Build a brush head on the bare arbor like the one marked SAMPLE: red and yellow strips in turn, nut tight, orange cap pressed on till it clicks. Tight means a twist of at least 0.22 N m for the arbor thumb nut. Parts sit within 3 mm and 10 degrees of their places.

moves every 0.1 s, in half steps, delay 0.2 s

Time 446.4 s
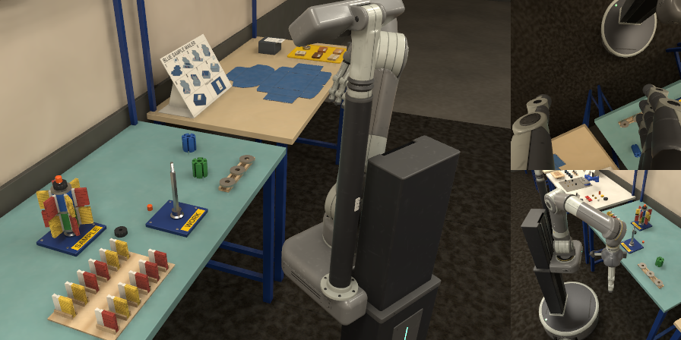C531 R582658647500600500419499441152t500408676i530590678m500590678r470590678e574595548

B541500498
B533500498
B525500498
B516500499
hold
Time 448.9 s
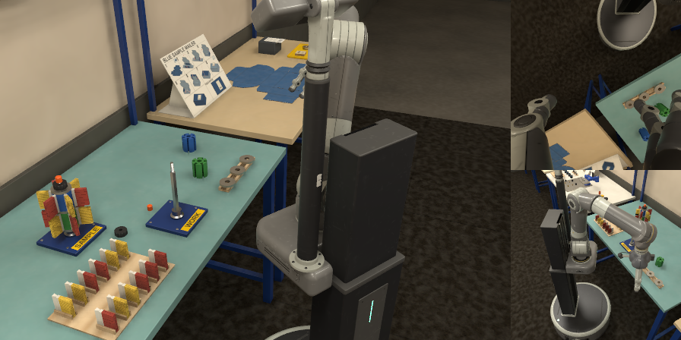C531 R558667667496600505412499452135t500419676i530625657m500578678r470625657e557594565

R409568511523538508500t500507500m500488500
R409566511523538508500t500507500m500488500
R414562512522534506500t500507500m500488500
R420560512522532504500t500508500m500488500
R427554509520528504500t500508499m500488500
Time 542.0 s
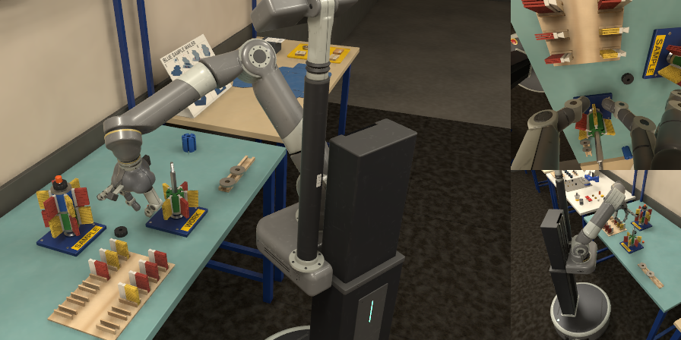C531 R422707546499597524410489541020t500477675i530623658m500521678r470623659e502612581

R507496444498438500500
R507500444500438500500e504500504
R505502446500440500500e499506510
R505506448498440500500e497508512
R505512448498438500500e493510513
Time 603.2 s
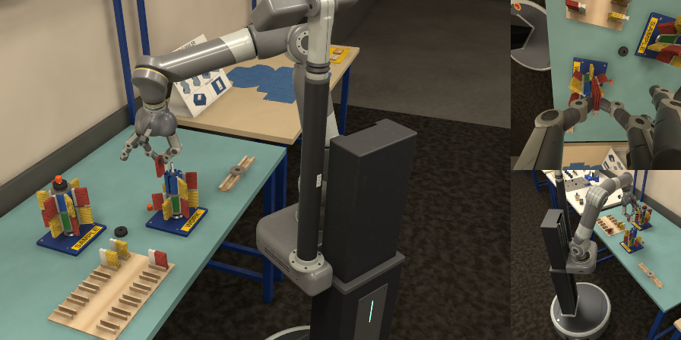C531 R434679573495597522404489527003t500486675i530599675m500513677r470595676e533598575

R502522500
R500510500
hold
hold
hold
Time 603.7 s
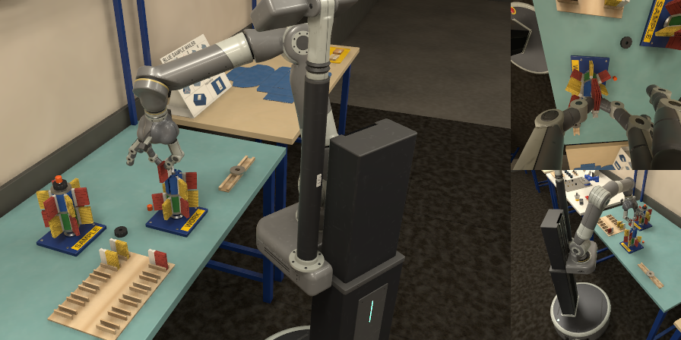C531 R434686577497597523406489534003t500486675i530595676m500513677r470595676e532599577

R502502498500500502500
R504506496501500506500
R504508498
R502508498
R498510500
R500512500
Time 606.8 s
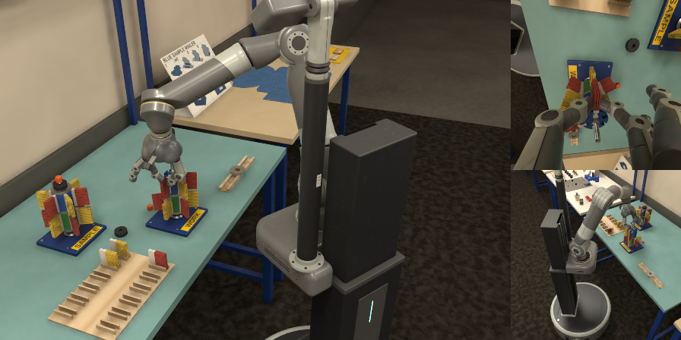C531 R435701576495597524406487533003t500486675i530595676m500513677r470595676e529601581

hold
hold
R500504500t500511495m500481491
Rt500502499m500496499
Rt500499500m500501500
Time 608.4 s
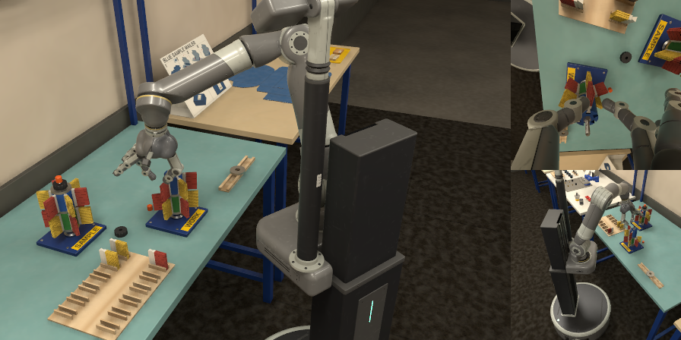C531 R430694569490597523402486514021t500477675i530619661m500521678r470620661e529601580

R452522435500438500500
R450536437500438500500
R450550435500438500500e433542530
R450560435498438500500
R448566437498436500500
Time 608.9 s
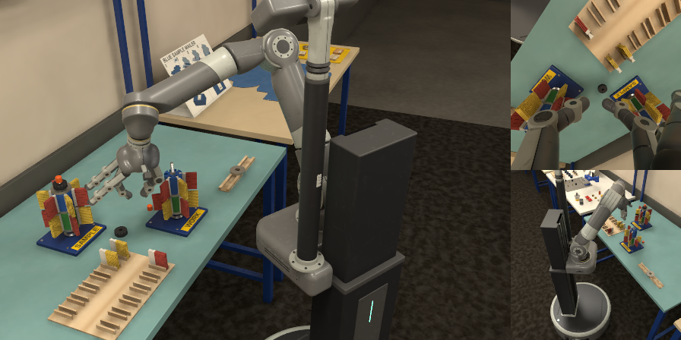C531 R416699548480597513414489450021t500477675i530624657m500521678r470624658e511610588

R448568437500436502500
R453566441500442502500
R461560450500452502500e441554506
R475550469500470502500
R489540489498486502500
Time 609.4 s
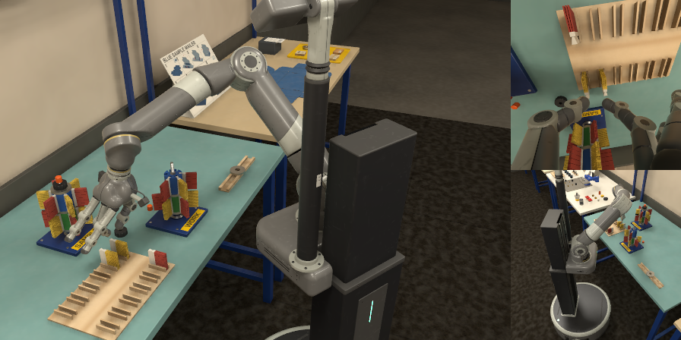C531 R402716531478598500456490411021t500477675i530624657m500521678r470624658e490625590

R498522498
hold
hold
hold
R502516500
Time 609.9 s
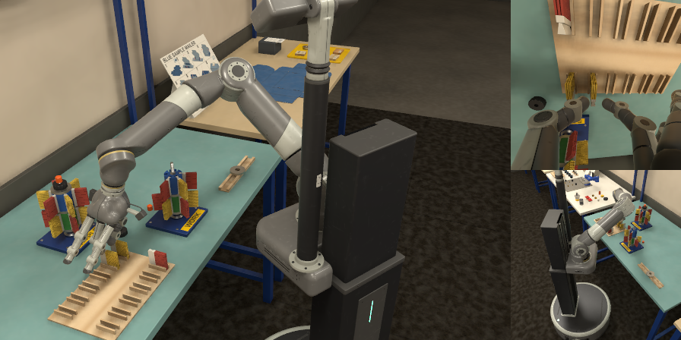C531 R400723528477597497465489407021t500477675i530624657m500521678r470624658e488628591

R504530498
R502534498
R502528500
R500518502
R500506500500498502500
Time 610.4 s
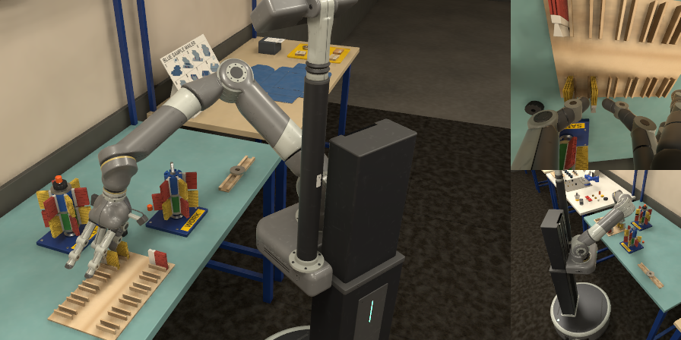C531 R400728527477597497465489407021t500477675i530624657m500521678r470624658e486630591

hold
hold
hold
Rt500503500m500497500
Rt500504500m500496500
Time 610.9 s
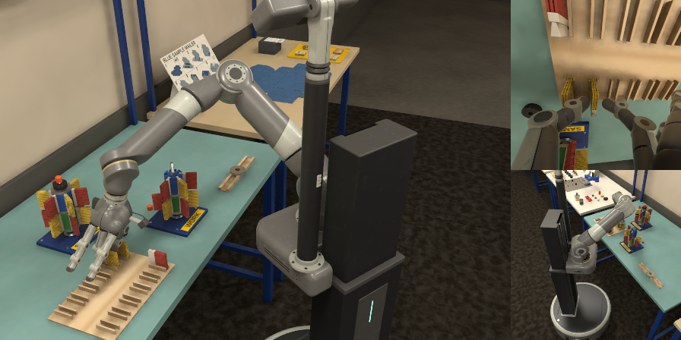C531 R400730527476597497466489407021t500477675i530624657m500521678r470624658e486630592

Rm500496500
Rt500504500m500496500
Rt500504500m500496500
Rt500504500m500496500
Rt500504500m500496500
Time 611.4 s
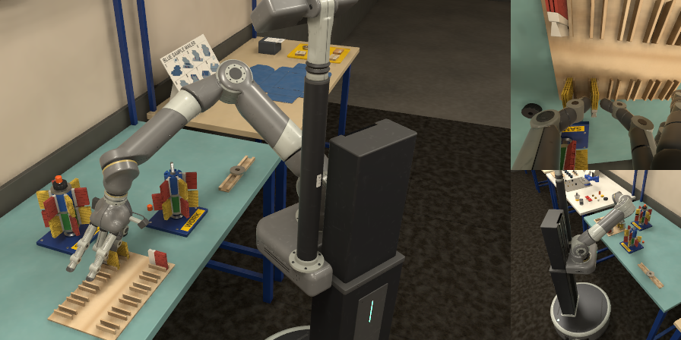C531 R400730527476597497466489407013t500481675i530624657m500517678r470624658e486630592

Rt500499500m500499500
Rt500506497i500498502m500489495r500499501
Rt500513494i500493506m500478489r500496504
R500500500t500520491m500471485r500492507
R500488500i500492506r500491507
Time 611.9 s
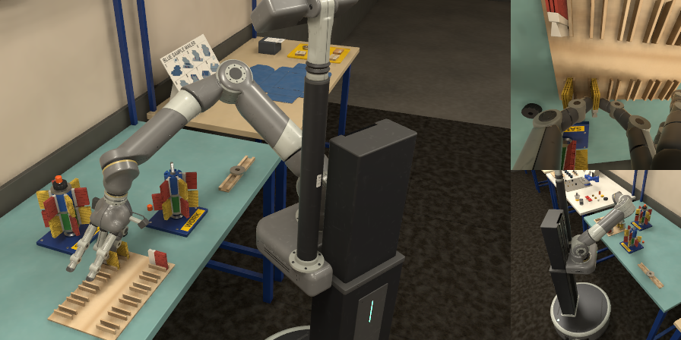C531 R400730527476597497466489407005t500484675i530623658m500513677r470623658e486630592

R500472500500502500500i500492506r500492506
R502458502500506500500i500492506r500492506
R503450506500512500500i500492505r500492505e519476494
R509442515500530500500i500492505r500493505e525468488
R514438521500550500500i500492505r500496502e532458477
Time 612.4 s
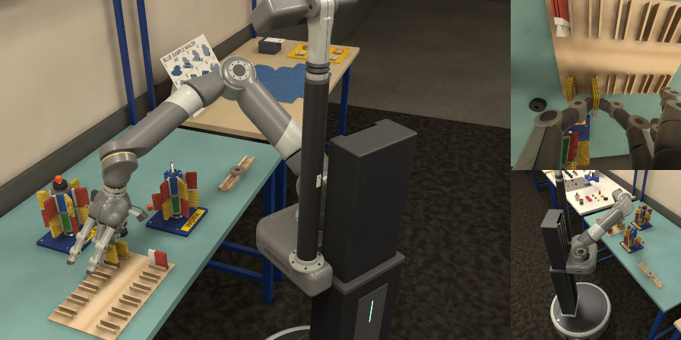C531 R400721528476597498461489408003t500485675i530610669m500512677r470610669e489626591

R518442526500560498500i500492505r500497502e533456471
R517448528500562498500r500500499e529460469
R517454530500562500500e527466470
R517458530502562500500e523470470
R519462532502562498500e519474470
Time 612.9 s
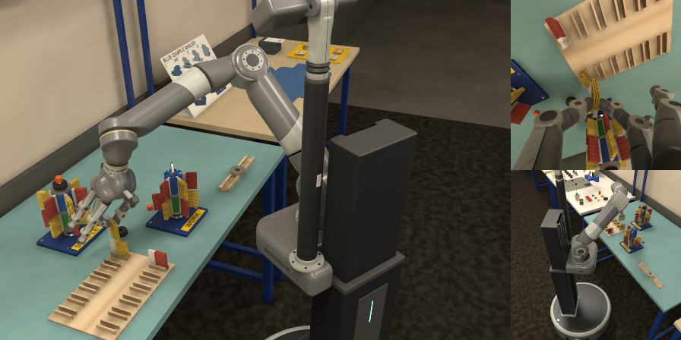C531 R404706535478597509423489438003t500485675i530600675m500512677r470602674e497617585

R517466532500562498500e517478473
R517468534500564500500e514482477
R519470534500564500500e512486479
R519474534500562500500e510488481
R519474536502562498500e508490483
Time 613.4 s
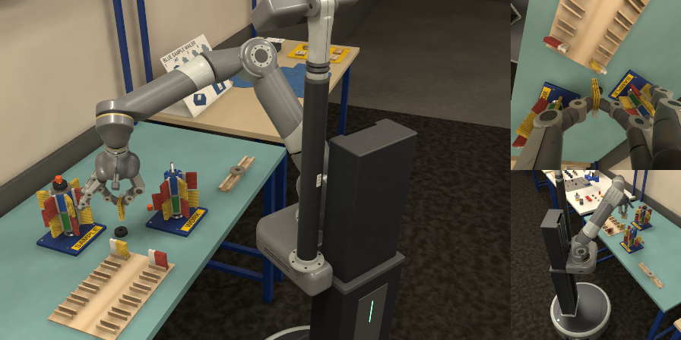C531 R410695545489597521401489500003t500485675i530599675m500512677r470602674e503610577

R520476538502562498500e505492486
R520476538500562500500e507494491
R520478542500562500500e507496495
R522478544500562498500e504496496
R522480544500562498500e506496499
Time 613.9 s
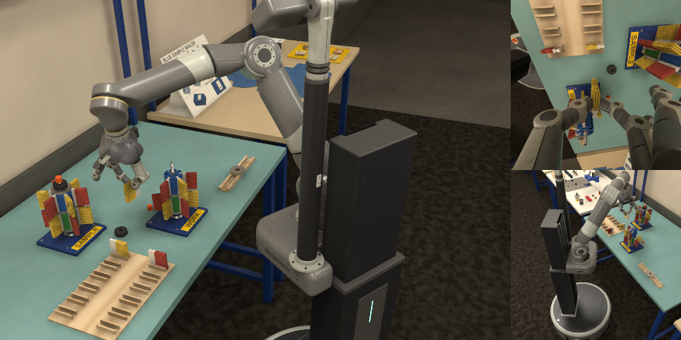C531 R416687556503597523419489557003t500485675i530599675m500512677r470602674e506608575

R524480546502562500500e508496501
R525480549502562500500
R525480551500562500500
R525478553500562500500
R527478553500564498500
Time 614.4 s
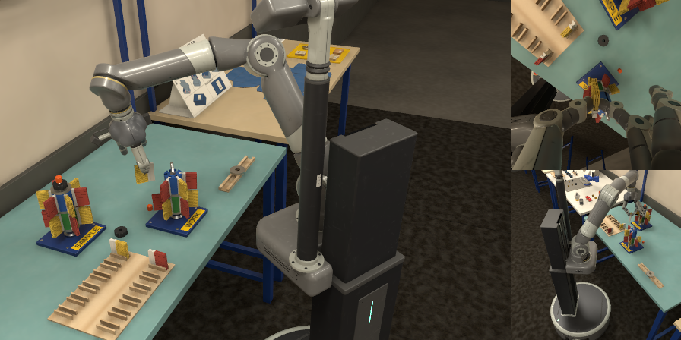C531 R423681569516597517467489594003t500485675i530599675m500512677r470602674e509606575

R529480553500564498500
R529480555500562500500
R529480555500562500500
R527480551500562498500e515498515
R525482549500562498500e517498516
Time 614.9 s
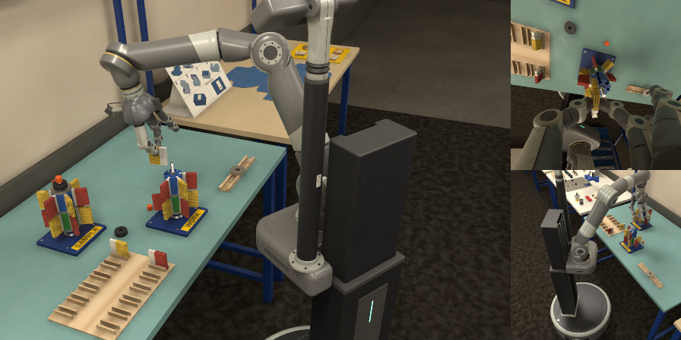C531 R430675582523597506522489597003t500485675i530599675m500512677r470602674e513605576

R526484547500562500500e519496508
R526486543500562500500e520494504
R524488539500562500500e520494504
R521492532500562500500e520494502
R520496526500562500500e520494498
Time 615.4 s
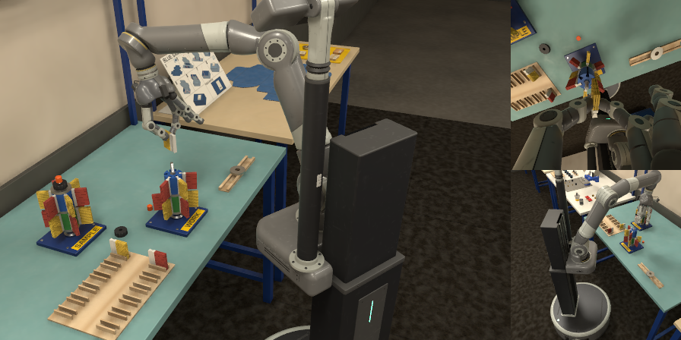C531 R437669594522597492574489567003t500485675i530599675m500512677r470602674e518603579

R516498518500562498500e521492494
R515504513500562498500e521490490
R511512507502560500500e524488484
R510520499502560500500
R507532495500556500500
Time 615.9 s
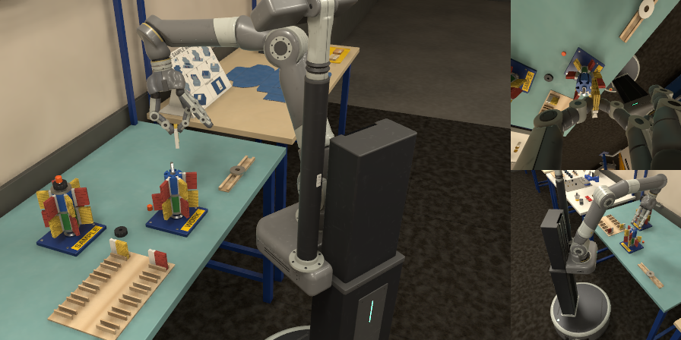C531 R441669600514597480599488512003t500485675i530599675m500512677r470602674e523601578

R503544492500548502500
R503556494500534502500
R502560496500520500500
R500550500
R500534500
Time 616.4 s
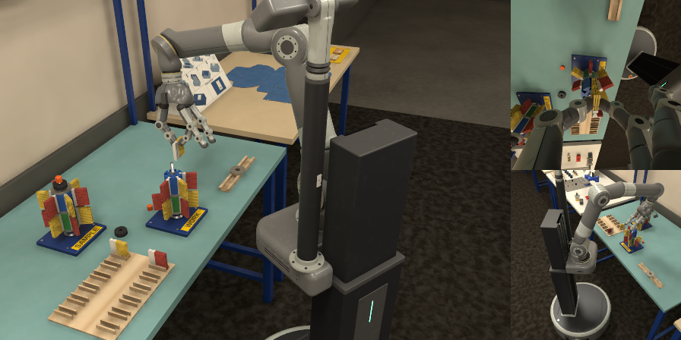C531 R443680598505597476594488469003t500485675i530599675m500512677r470602674e528599574

R502518498
hold
hold
hold
R500502500500500502500
R498502498
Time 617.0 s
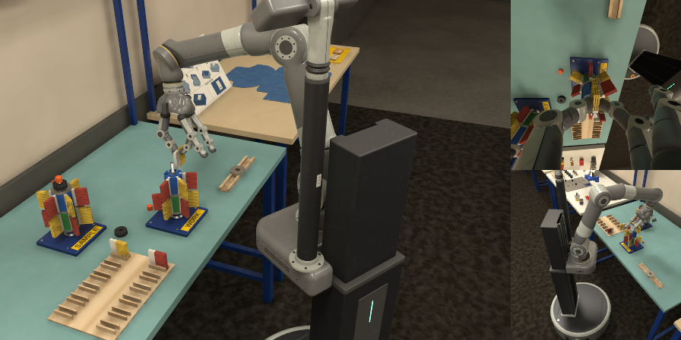C531 R443686598504597476594488467003t500485675i530599675m500512677r470602674e528599574

R498504498502500502500
R498508498
R500510498
R500512500
R500512500
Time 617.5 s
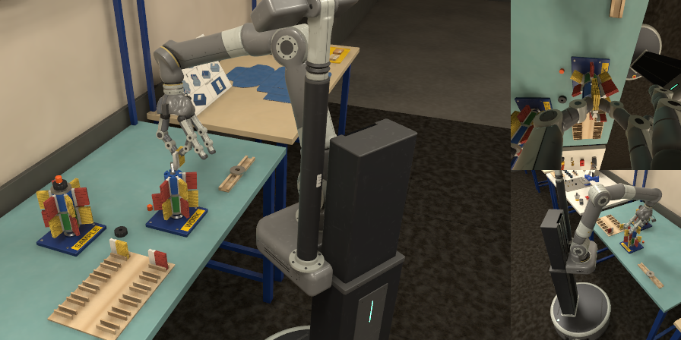C531 R442687598503597477594490467003t500485675i530599675m500512677r470602674e528599574

R500512500
R500512500
R500512500
R500512500
R502512500
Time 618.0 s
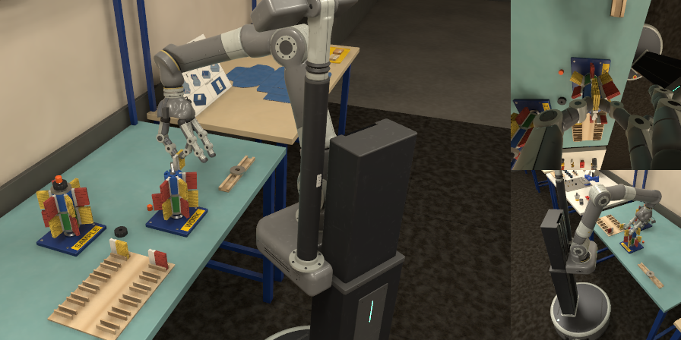C531 R442690598503597477594490467003t500485675i530599675m500512677r470602674e528599574

R502512500
R500512500
R498512500
R500512500
R500512500
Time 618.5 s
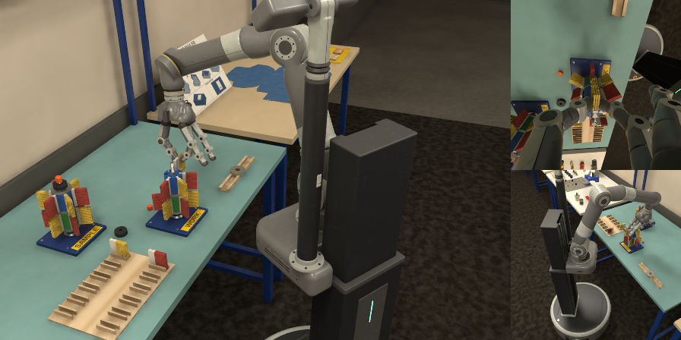C531 R442693598503597477594489467003t500485675i530599675m500512677r470602674e527599575

R500512500
R500512500
R500512500t500519491m500473487
R500512500
R500512500
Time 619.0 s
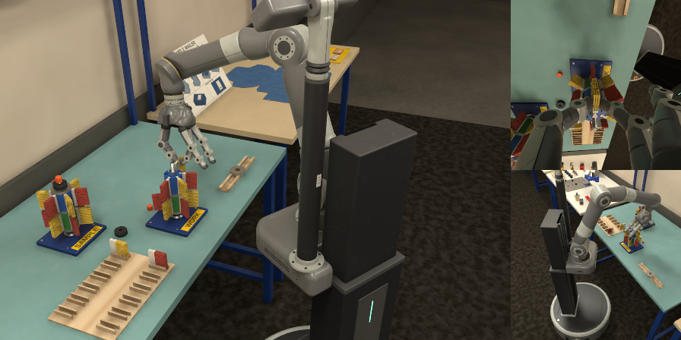C531 R442696598503597477594489467003t500485675i530599675m500512677r470602674e526600576

R500512500
R500512500
R500512500
R500512500
R500512500
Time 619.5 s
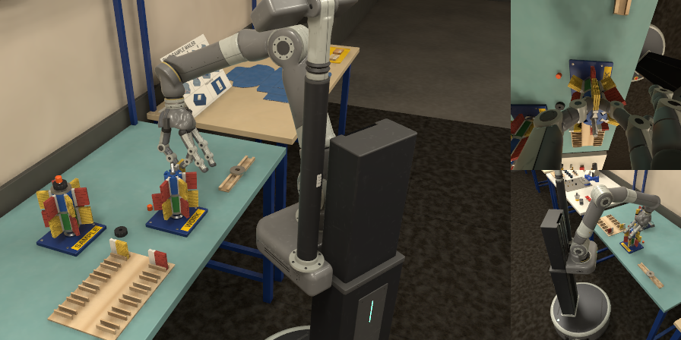C531 R442699598503597477594489467003t500485675i530599675m500512677r470602674e526600576

R500512500
R500512498
R502512498
R500510500
R500506500
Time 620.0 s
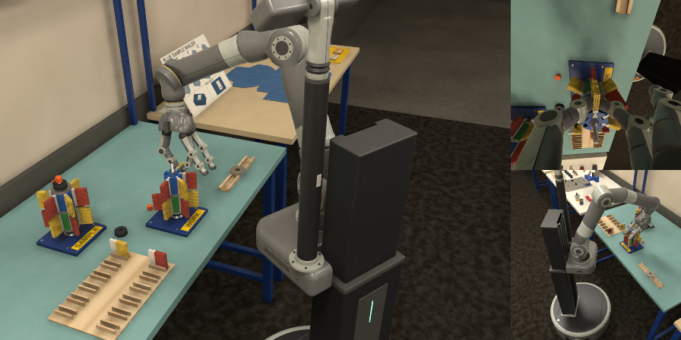C531 R442701598503597477594489467003t500485675i530599675m500512677r470602674e525600577

hold
hold
Rt500514494m500479491r500505497
R500504500t500505498m500493497r500502499
Rt500499500m500501500r500501500
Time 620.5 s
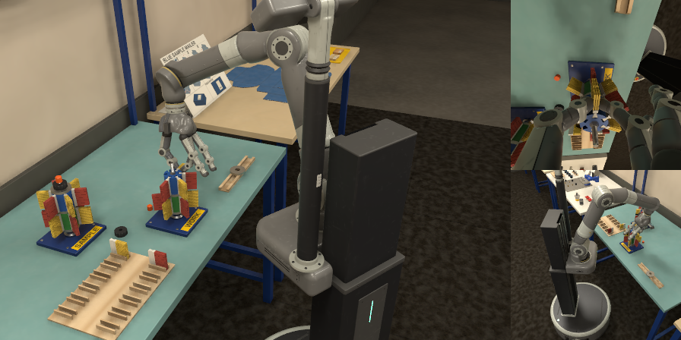C531 R442702598503597477594489467003t500485675i530599675m500512677r470602674e525600577

Rt500498500m500502500r500499500
Rt500497500m500502500
R500498500t500496500m500503500r500498502
R502482502t500494500i500512492m500506500r500510494
R501464506i500519488r500516489
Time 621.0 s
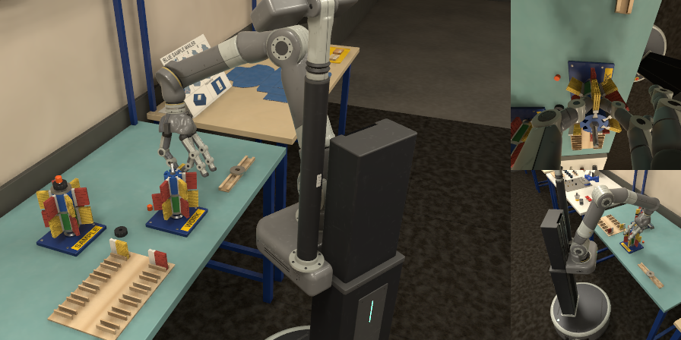C531 R442702598503597477594489467010t500482675i530599675m500516677r470601674e525600577

R504446504500492500500t500497501i500519487r500517488e513496495
R502436498498482500500i500513490r500513489
R502438484498468498500r500509492
R499446470500452498500i500505496
R495460463500442498500r500504497
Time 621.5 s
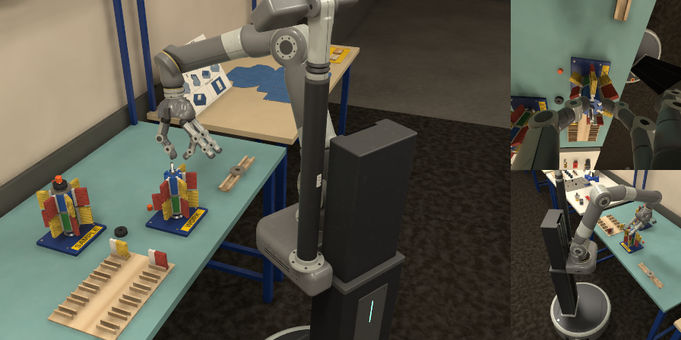C531 R443689598505597477597490476020t500477676i530618663m500521678r470620661e528599576

R496472459500438498500i500505496
R496482459498436498500i500504496
R496488457498436498500i500503497
R494494459500438500500
R496498461500438500500
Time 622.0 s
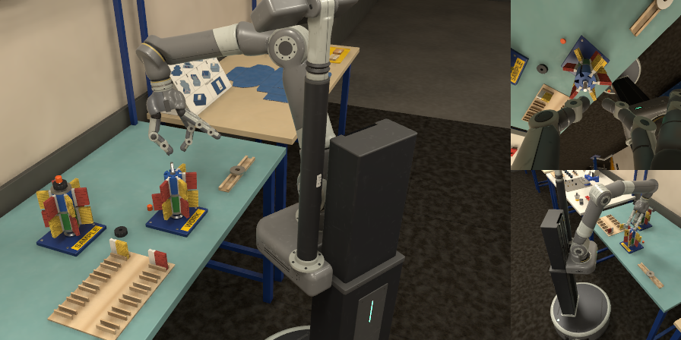C531 R442679587518597485591489539020t500477676i530623658m500521678r470625657e525599573

R496500461500436498500
R496504461500438498500e492502499
R496508461500438500500
R497510466500438500500
R497510464500438500500
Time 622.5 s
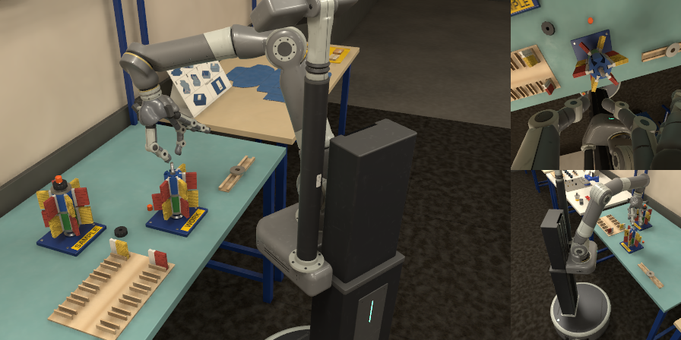C531 R441679576524597498552489585020t500477676i530625657m500521678r470625657e523600572

R495512463500436500500
R497512466500436500500
R497514466500438500500
R497512466500438500500
R497512468500438500500e509496493
